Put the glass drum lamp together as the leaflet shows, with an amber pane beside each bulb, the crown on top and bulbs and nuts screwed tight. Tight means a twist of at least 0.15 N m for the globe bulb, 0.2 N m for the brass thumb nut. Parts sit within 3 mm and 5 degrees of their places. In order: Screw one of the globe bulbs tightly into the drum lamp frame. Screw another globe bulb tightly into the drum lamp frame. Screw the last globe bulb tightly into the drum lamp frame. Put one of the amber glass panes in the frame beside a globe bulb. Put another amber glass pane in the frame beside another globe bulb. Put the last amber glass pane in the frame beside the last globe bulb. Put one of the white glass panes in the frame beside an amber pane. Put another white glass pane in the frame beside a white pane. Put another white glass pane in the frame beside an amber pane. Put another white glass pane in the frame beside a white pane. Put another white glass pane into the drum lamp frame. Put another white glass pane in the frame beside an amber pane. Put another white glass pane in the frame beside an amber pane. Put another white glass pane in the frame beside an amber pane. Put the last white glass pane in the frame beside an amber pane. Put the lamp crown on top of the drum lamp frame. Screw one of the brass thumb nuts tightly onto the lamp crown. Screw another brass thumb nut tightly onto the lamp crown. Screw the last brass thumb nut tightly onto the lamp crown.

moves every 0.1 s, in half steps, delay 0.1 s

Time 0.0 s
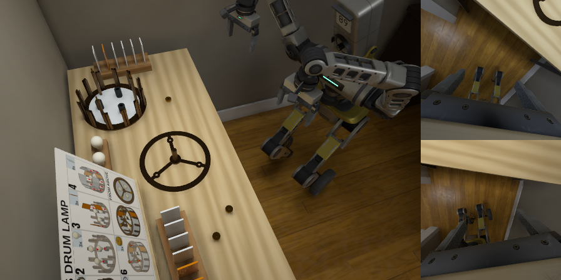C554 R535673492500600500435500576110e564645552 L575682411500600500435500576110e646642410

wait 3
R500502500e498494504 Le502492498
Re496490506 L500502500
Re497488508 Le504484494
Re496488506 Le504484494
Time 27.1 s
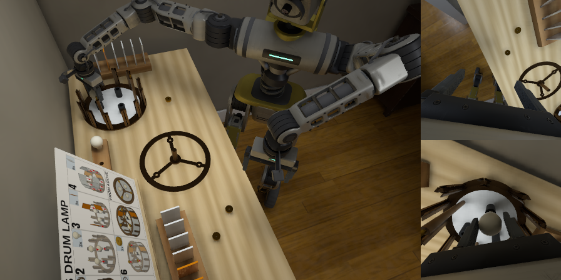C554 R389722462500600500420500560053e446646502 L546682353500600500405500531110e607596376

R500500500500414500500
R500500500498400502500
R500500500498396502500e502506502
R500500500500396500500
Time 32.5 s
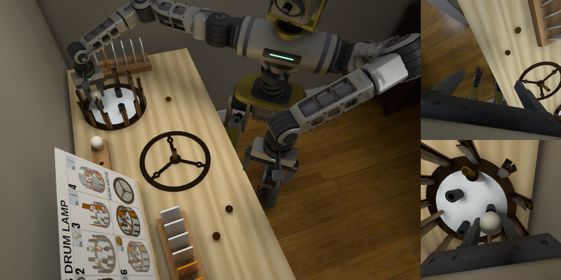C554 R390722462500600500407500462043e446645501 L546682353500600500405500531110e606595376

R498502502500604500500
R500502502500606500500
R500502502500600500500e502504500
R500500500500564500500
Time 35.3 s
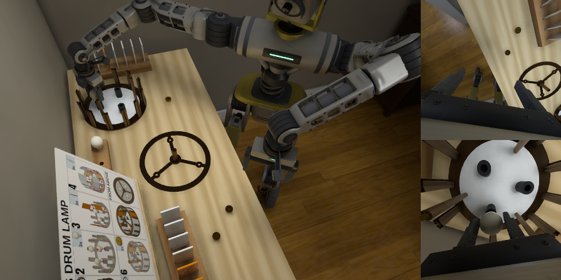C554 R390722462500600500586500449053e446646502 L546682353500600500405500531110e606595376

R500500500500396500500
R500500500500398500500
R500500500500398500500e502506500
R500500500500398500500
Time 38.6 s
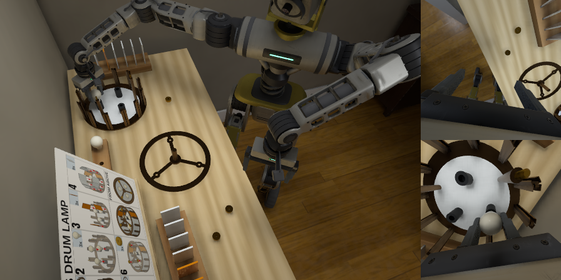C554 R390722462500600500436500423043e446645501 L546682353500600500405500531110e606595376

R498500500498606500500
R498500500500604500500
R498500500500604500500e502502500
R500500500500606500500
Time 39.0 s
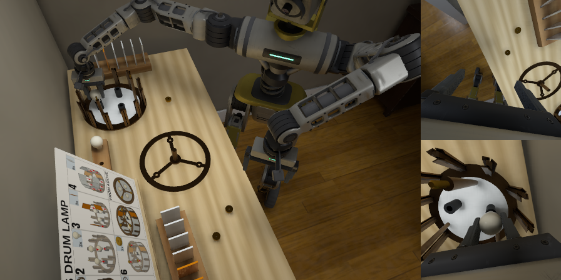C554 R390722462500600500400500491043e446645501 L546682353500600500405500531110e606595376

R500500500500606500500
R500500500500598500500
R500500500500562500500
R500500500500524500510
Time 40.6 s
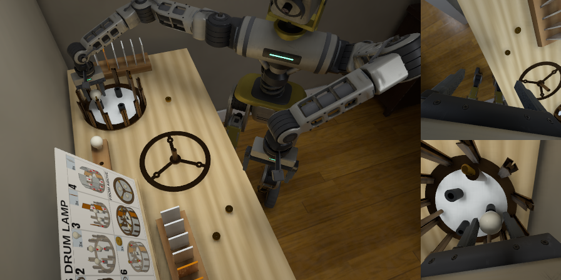C554 R390722462500600500417500444053e446646501 L546682353500600500405500531110e606595376

R500500502500398500500
R500500500500398500500
R500500498500396500500
R500500500500396500500e502506500
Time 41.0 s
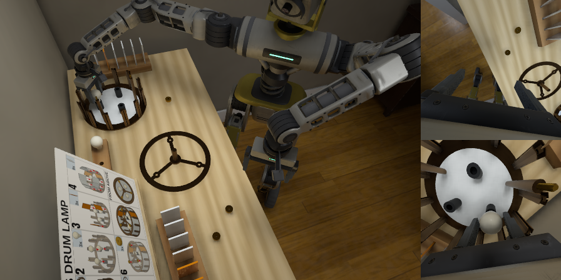C554 R390722462500600500479500402053e446646502 L546682353500600500405500531110e606595376

R500500500500398500500
R500500500498398502500
R500500500500398502500
R500500500500398500500e500502500
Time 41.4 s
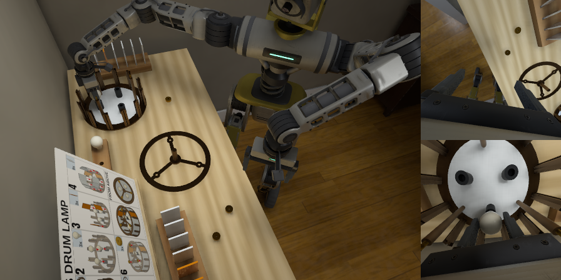C554 R390722462500600499553500415053e446646502 L546682353500600500405500531110e606595376

R500500500500396500500
R498500500500396500500
R500500500500398500500
R500500500500398500500e502506500
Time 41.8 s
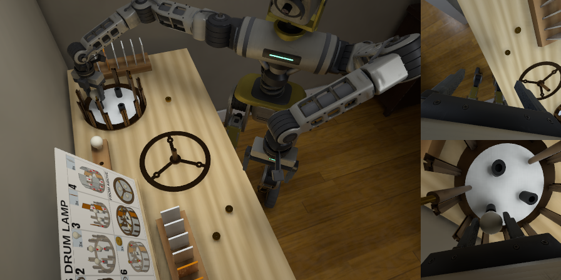C554 R390722462500600500597500476053e446646502 L546682353500600500405500531110e607596376

R500500500500398500500
R500500500498398500500
R500500500500396500500
R500500500500404502500
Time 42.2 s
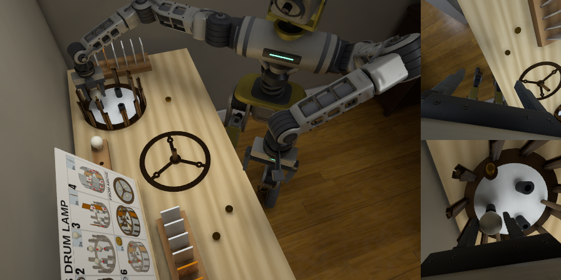C554 R390722462500600500586500550053e446646502 L546682353500600500405500531110e606595376

R500500500500440502500e502506504
R500500500500478500484
R500500500
hold
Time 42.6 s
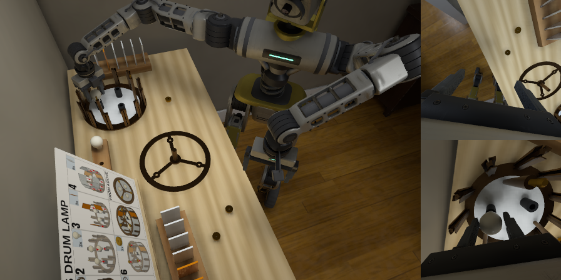C554 R390722462500600500562500578044e446647502 L546682353500600500405500531110e607596376

hold
hold
R500500500500500500492
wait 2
R500500500500546500500
R500500500500592500500
R500500500500610500500
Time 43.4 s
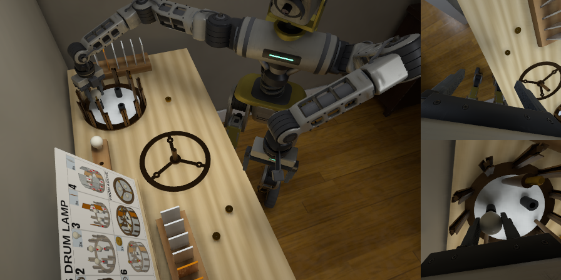C554 R390722462500600500572500569043e446647502 L546682353500600500405500531110e607596376

R500500500500610498500e502502500
R500500500500610498500
R500500500500612498500
R500500500500612498500
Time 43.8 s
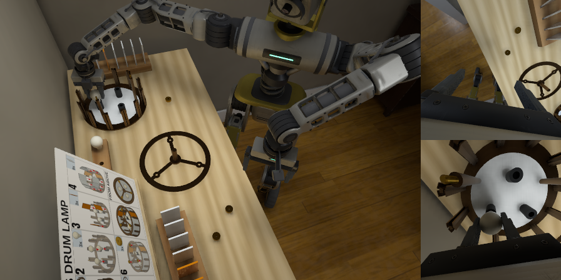C554 R390722462500600500600500495043e446646502 L546682353500600500405500531110e607596376

R500500500500612498500e500504498
R500500500500612498500
R500500500500612498500
R498500500498610498500
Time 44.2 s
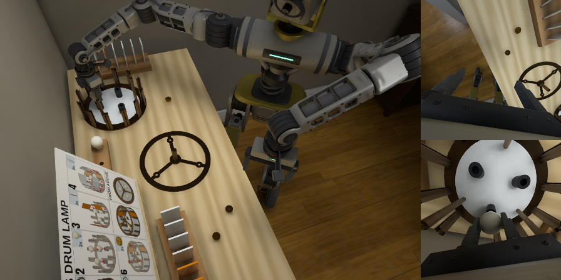C554 R390722462500600500563500422043e446646502 L546682353500600500405500531110e607596376

R498500500498610498500e500502498
R498500500498612500500
R498500500498612500500
R498500500498612500500e500502500
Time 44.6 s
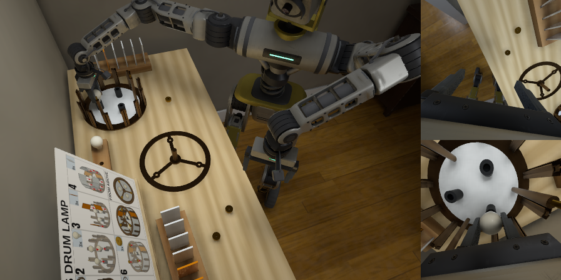C554 R390722462500600500475500403043e446645501 L546682353500600500405500531110e606595376

R498500500498608500500
R498500500498588500500
R498500500498568500500
R498500500500558500500
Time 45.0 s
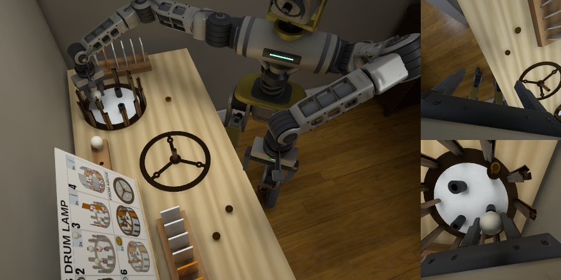C554 R390723462500600500421500438043e446645501 L546682353500600500405500531110e606595376

R498500500500556500500e504502504
R498500502500556500500
R498500502500558500500
R498500502500558500500
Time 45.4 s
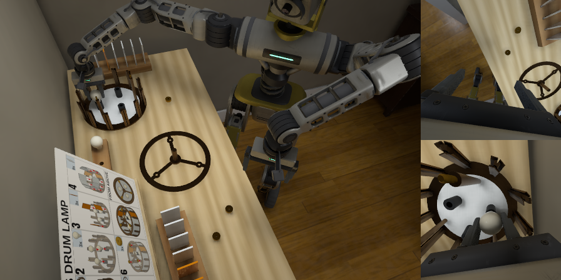C554 R390723462501600500403500476043e446646501 L546682353500600500405500531110e606596376

R500500500500554500500
R500500498500536500500
hold
R498500500500508500500
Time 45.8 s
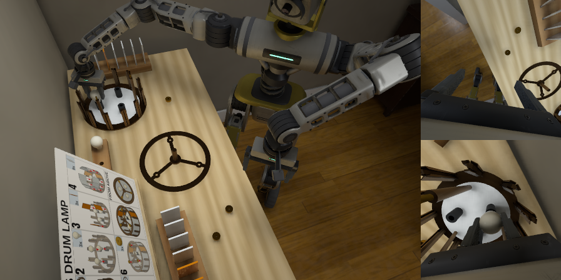C554 R390723462500600500400500509044e446645501 L546682353500600500405500531110e607596376

hold
R500500500500504500511
R500500500500502500500
R500500500500498500500
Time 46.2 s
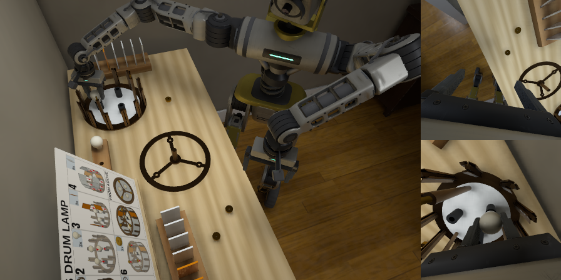C554 R390723462500600500401500511054e446645501 L546682353500600500405500531110e607596376

hold
R500496500
R500480500e504506506
R500460500
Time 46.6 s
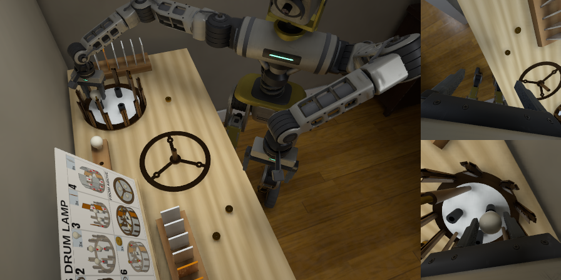C554 R390722462500600500400500510055e446645501 L546682353500600500405500531110e607596376

R502436496
R503420492500498500500
R508414473500492500500
R512418451500486500506
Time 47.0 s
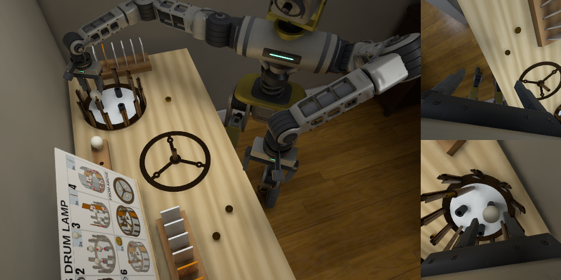C554 R390709461500600499400500509055e447645504 L546682353500600500405500531110e606595376

R520434420500480500500
R527454398502474500500
R532478385502470500500
R531498381500470500500
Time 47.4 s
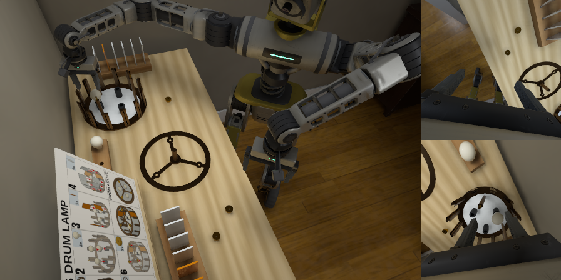C554 R394695445500600500400500495061e444643498 L546682353500600500405500531110e606595376

R531516381500470500500
R532526383500470500500
R532534383500470500500
R530536386498470500500
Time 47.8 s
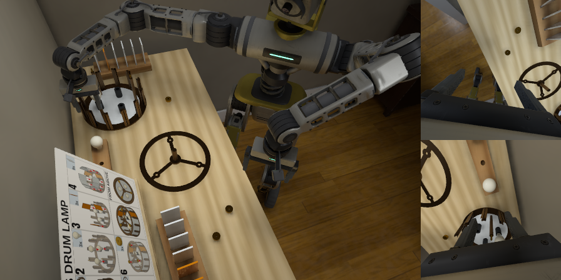C554 R401697420500600500404500473061e439643481 L546682353500600500405500531110e606595376

R530540388498470500500e497500406 Le500500502
R530540388498472500500
R528538388500472502500
R528540394500474500500
